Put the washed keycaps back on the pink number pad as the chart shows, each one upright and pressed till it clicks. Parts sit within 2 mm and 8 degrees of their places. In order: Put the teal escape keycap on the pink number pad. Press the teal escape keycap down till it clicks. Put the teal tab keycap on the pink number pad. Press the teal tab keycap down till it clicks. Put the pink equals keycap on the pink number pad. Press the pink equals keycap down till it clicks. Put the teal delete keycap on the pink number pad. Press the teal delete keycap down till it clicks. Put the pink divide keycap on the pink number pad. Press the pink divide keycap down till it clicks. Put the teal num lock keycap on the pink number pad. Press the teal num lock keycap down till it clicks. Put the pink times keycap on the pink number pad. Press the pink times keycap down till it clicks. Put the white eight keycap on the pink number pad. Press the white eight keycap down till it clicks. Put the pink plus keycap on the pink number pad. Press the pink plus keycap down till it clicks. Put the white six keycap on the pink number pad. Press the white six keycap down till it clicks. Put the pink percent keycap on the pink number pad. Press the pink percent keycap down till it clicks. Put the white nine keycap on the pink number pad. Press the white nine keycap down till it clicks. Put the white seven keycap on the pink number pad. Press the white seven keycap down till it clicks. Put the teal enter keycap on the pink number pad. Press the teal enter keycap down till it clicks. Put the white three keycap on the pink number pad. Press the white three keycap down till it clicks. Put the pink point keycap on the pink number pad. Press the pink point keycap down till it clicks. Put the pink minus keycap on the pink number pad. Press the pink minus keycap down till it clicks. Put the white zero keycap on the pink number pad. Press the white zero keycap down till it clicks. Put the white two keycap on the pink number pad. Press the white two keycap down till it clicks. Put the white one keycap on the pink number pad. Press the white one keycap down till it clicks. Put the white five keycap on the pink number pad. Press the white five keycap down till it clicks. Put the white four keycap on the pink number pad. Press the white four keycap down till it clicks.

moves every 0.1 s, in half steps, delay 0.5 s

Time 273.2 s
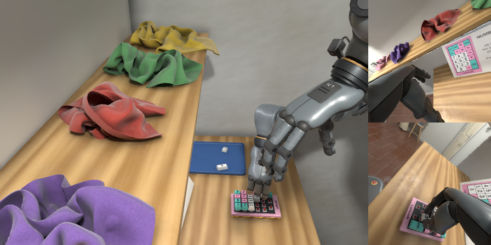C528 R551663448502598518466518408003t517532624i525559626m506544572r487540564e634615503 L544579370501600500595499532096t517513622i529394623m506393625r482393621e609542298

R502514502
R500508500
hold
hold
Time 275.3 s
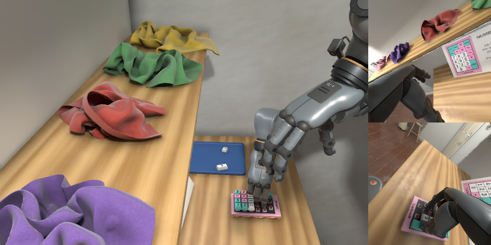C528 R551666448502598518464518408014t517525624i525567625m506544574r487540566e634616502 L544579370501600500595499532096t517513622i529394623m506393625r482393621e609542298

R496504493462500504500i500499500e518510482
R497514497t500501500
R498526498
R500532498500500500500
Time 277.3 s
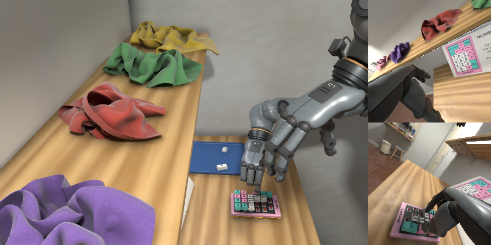C528 R544660455496599483454483413011t516527624i525565625m506544575r487540566e641615502 L545579369501600500595500532096t517513622i529394623m506393625r482393621e609542298

R414502603509538496500
R411504606505540497500
R410508604504540499500
R409510600502538502500
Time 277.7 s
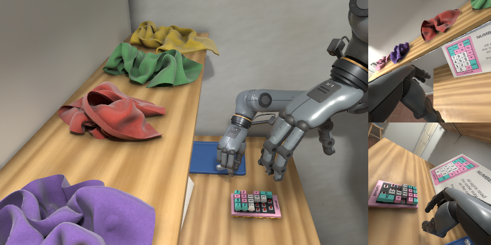C528 R527659479498600495431495428010t517528623i525565625m506544575r487540566e631615504 L544579370501600500595499532096t517513622i529394623m506393625r482393621e609542298

R408512594502538502500
R417516580502534502500
R432518564502528502500
R456516542502518502500
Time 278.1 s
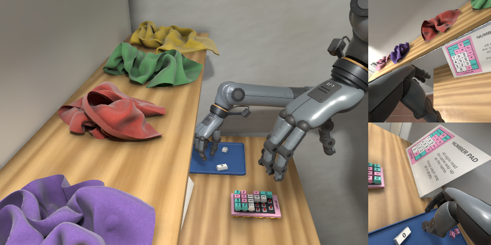C528 R506661504500600499411500454010t517528623i525565625m506544575r487540566e615613504 L544579370501600500595499532096t517513622i529394623m506393625r482393621e609542298

R475512524502512502500
R490508508
hold
hold
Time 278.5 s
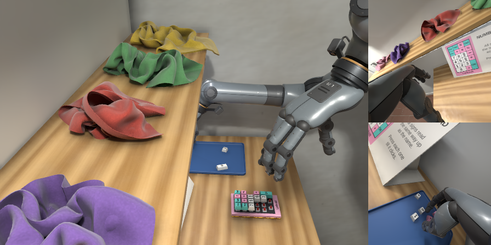C528 R490664520500600499403500475010t517528623i525565625m506544575r487540566e597609501 L544579370501600500595499532096t517513622i529394623m506393625r482393621e609542298

R500500500
R500502500
R495510497
R492520492
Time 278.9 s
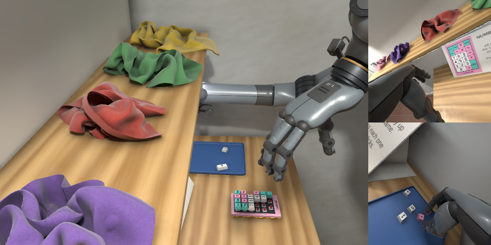C528 R487665522500600500402500479010t517528623i525565625m506544575r487540566e593607500 L544579370501600500595499532096t517513622i529394623m506393625r482393621e609542298

R494526493
R497526497
R500516500
hold
L502500500
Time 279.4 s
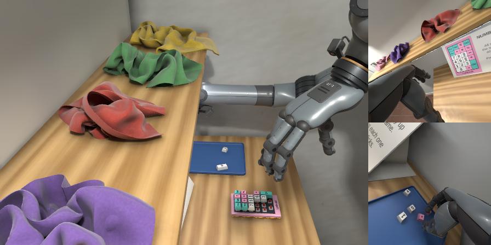C528 R487667522500600500402500479010t517528623i525565625m506544575r487540566e592607499 L544579370501600500595499532096t517513622i529394623m506393625r482393621e609542298

R500500500
hold
Rt500502500i500497500
Rt500504500i499495500
